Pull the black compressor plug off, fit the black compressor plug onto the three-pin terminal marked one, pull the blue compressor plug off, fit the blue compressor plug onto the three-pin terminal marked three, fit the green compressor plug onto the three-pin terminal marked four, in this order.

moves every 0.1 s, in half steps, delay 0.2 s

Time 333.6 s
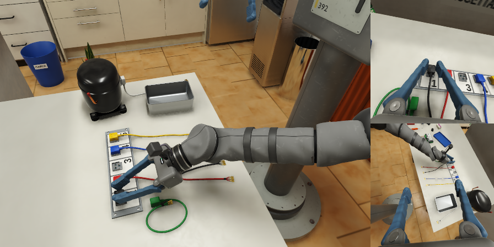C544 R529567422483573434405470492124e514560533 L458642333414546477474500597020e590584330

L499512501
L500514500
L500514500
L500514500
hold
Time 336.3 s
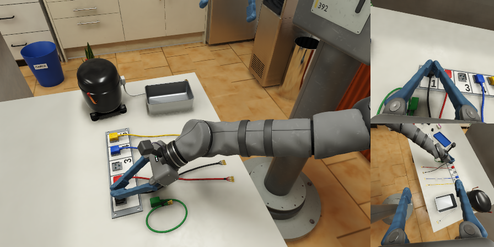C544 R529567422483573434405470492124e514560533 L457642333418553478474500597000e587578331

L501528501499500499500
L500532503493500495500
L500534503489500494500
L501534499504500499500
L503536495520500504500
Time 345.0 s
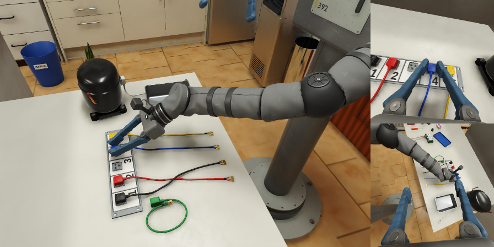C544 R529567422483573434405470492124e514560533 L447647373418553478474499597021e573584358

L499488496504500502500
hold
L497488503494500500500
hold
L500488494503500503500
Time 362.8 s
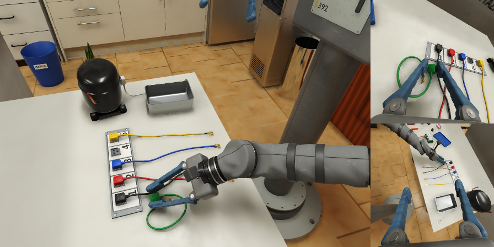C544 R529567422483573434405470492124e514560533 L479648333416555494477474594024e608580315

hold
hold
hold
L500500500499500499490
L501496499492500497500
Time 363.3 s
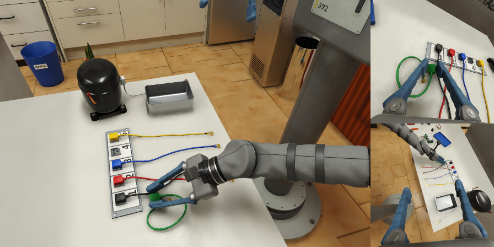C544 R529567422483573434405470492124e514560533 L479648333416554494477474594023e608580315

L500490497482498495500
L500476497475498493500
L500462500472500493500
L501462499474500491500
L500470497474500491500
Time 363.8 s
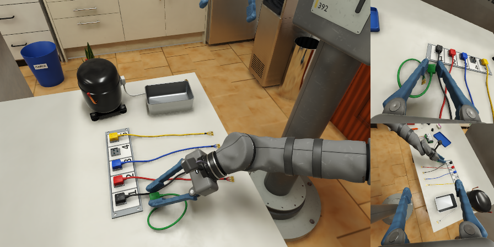C544 R529567422483573434405470492124e514560533 L480646333418556488475485596022e606578315

L499482499
hold
hold
hold
hold
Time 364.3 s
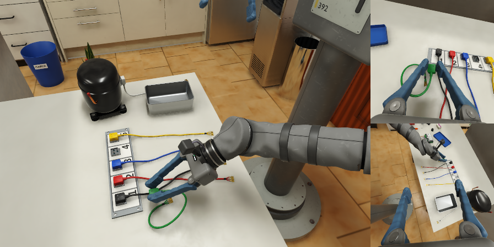C544 R529567422483573434405470492124e514560533 L480641333420557480475500597022e603573315

L500500500
hold
L500490500497500500500
L500470500496500498500
L492450509493500498500
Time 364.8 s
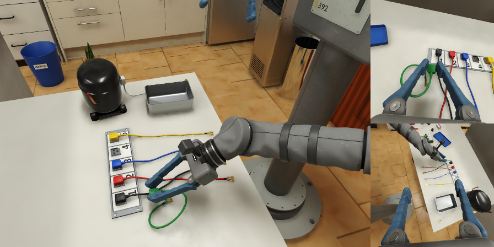C544 R529567422483573434405470492124e514560533 L480641333420557480475500597022e603573315

L477436526490500495500
L457442549489498494500
L436462573489498494500
L424486589488498495500
L418496597489498497500
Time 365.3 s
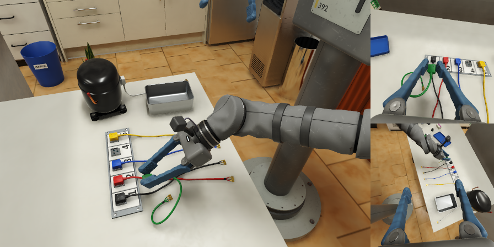C544 R529567422483573434405470492124e514560533 L475630338422557476475506597022e599568317

L416498599489498497500
L416498599489500497500
L416504599488500495500
L419514596488500495500
L434534580488498495500
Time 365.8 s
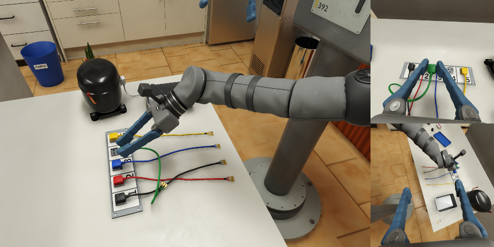C544 R529567422483573434405470492124e514560533 L457629360424558471475515596022e579568337

L459558553487498498500
L480568526489500497500
L494558508490500498500
L499540501493500498500
L500524500
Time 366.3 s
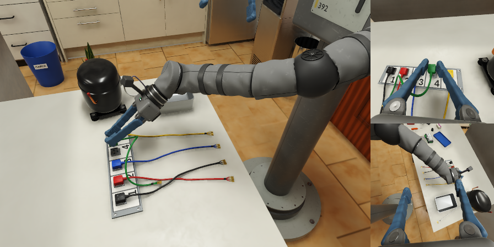C544 R529567422483573434405470492124e514560533 L447639373426557465475525593022e567574363

L501516499
hold
hold
hold
hold
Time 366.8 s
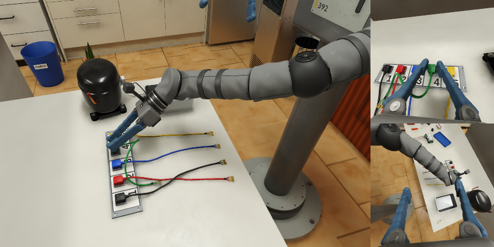C544 R529567422483573434405470492124e514560533 L447643373426557463475527593022e567577367

hold
hold
hold
hold
hold
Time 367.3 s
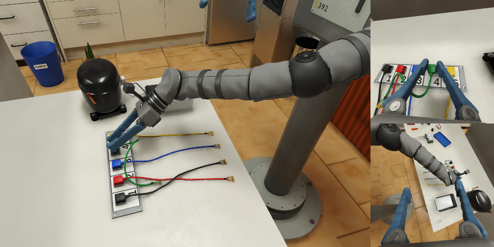C544 R529567422483573434405470492124e514560533 L447643373426557463475527593022e567577367

hold
hold
hold
hold
hold
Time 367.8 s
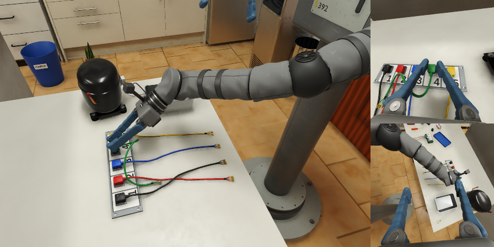C544 R529567422483573434405470492124e514560533 L447643373426557463475527593022e567577367

L499502499
L499506499
L500508500
L500510500
L500514500
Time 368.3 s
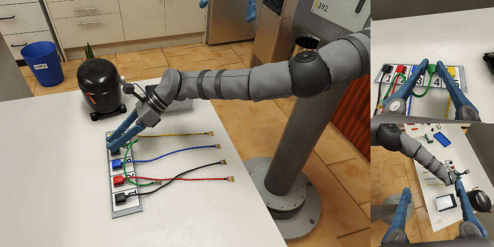C544 R529567422483573434405470492124e514560533 L446644373426557463475527593022e567578367

L500516500
L500514500
hold
hold
hold
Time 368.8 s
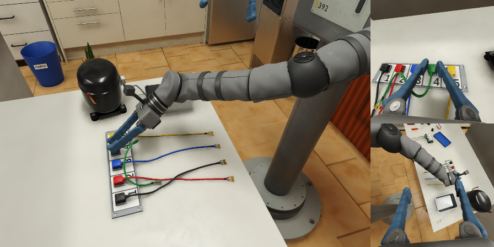C544 R529567422483573434405470492124e514560533 L446645373426556463475528593021e567579369

L500506500501500499510
L500502500
L500500500
L500500500501500501500
L500494500507500505500e502492482
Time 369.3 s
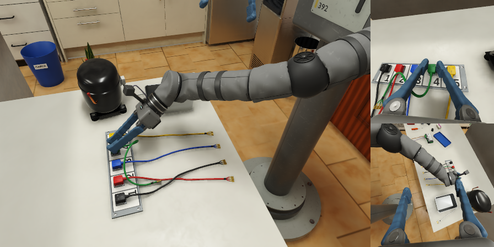C544 R529567422483573434405470492124e514560533 L446645373427557463475527593025e567579368

L500492497514500509500e508490466
L502486496522502513500
L501484499527502516500
L500484497529502517500
L499488499527502516500
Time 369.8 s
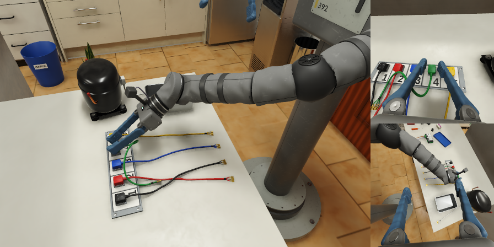C544 R529567422483573434405470492124e514560533 L447644373423556469474517595032e568577364

L500494500518502511500
hold
hold
L500500500501500501468
hold
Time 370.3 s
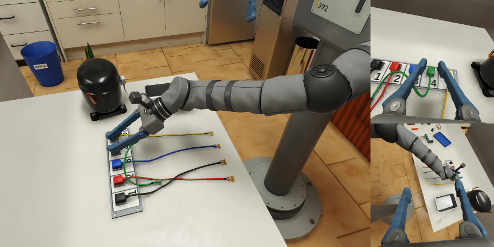C544 R529567422483573434405470492124e514560533 L447642373418553478474501597032e571578355

hold
hold
hold
hold
L499502499
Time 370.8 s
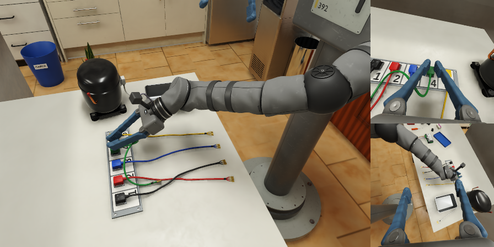C544 R529567422483573434405470492124e514560533 L447642373418553478474500597000e571578355

L499508499
L500518500
L501524501
L501528501499500499500
L501532504493500495500
L500534506489500494500
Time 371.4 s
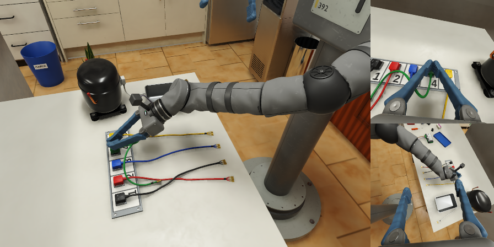C544 R529567422483573434405470492124e514560533 L446643373418553478474500597000e571579356

L500534500504500499500
L502534496520500504500
L501536499510500499500
L501534504490500495500
L499532501496500496500
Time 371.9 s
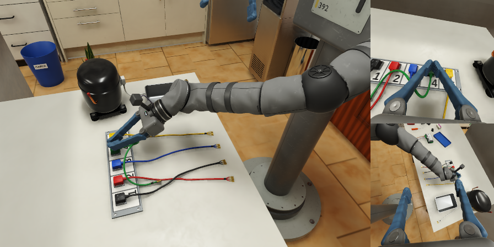C544 R530567422483573434405470492124e514560533 L446644373418552478474500597000e572580356

L499530496514500501500
L499530499507500499500
L498530504489500494500
L501530501495500497500
L504530499513500502500
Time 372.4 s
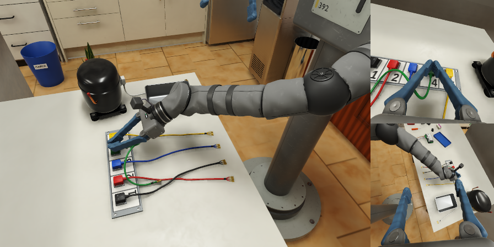C544 R530567422483573434405470492124e514560533 L447644373418553479474498597000e572580356

L503530500507500499500
L502530506488500492500
L501530504489500494500
L501528501503500497500
hold
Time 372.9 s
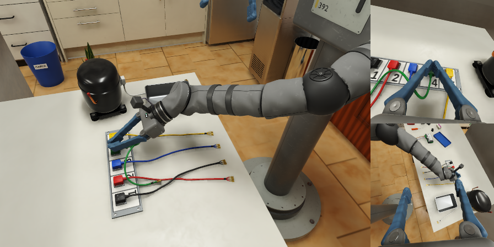C544 R530567422483573434405470492124e514560533 L446644373418552477474502597000e571580357

L500528500507500499500
hold
hold
hold
L501512501
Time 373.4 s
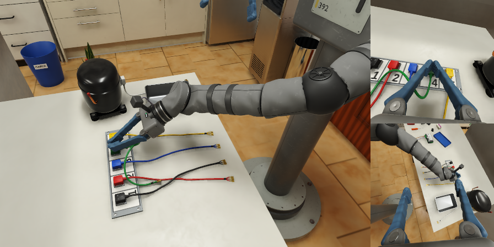C544 R530567422483573434405470492124e514560533 L447644373418552477474500597000e572581357

L501498501500500497525e498486494
L501494501
hold
hold
hold
hold
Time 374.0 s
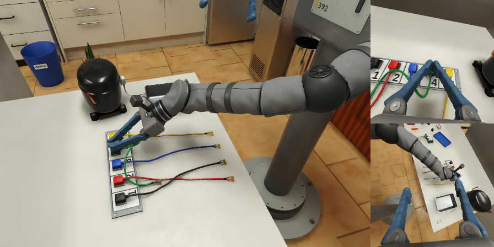C544 R529567422483573434405470492124e514560533 L447644373418553478474501597005e571579356

L501502501
L500510500
L500520500501500499496
L500520500
L500514500500500500500
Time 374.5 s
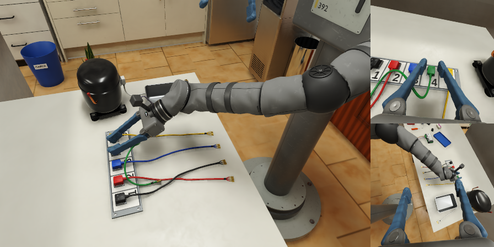C544 R529567422483573434405470492124e514560533 L447644373418553478474501597031e571579356

hold
hold
hold
L501500499500500500473
hold
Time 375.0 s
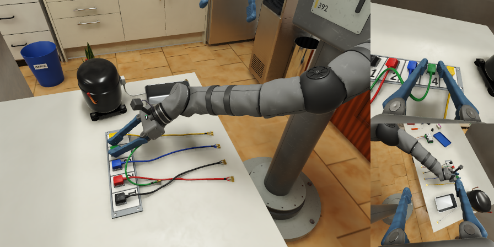C544 R529567422483573434405470492124e514560533 L447647373418553478474500597027e571580358

hold
L500500500
hold
L500496500
L500494500
hold
hold
L500494500500500500512
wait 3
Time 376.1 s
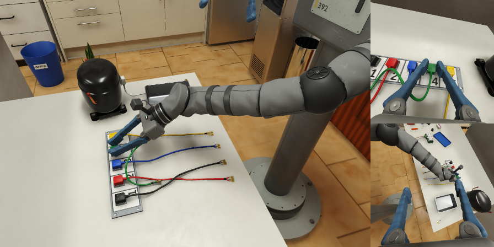C544 R529567422483573434405470492124e514560533 L447647373419554478474500597021e571580357

L503498500
L501482499500500503500
L503460500500500506540
L507432502498500507540
L518412508498500507540
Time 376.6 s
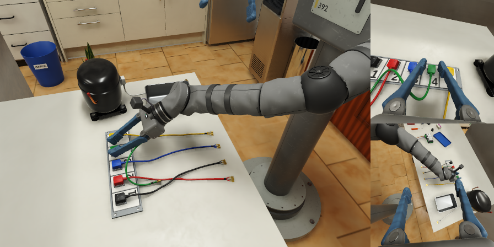C544 R529567422483573434405470492124e514560533 L447645373418553478474500597033e571580356

L539402511498500507540
L558406518498500507536
L568420520
L565438519498500504500
L550456514498500507500
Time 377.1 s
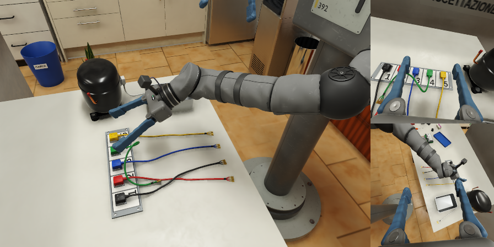C544 R529567422483573434405470492124e514560533 L453627374415548477474500597123e575573345

L533472510498500507500
L518486505
hold
hold
hold
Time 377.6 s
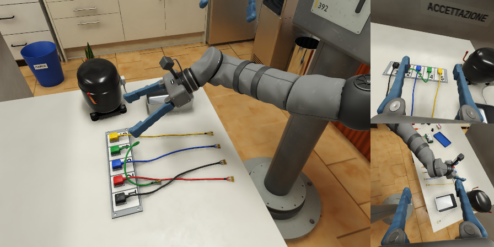C544 R529567422483573434405470492124e514560533 L463617377413544477474500597124e580571337

hold
hold
hold
hold
hold
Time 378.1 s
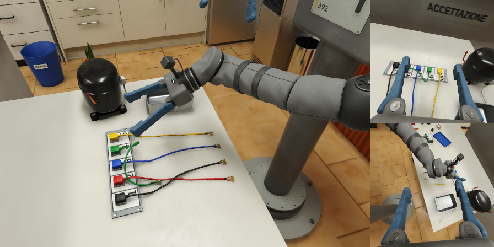C544 R529567422483573434405470492124e514560533 L463617377413544477474500597124e580571337

hold
hold
hold
hold
hold
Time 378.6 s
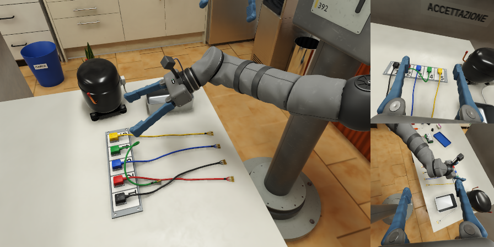C544 R529567422483573434405470492124e514560533 L463617377413544477474500597124e580571337

done
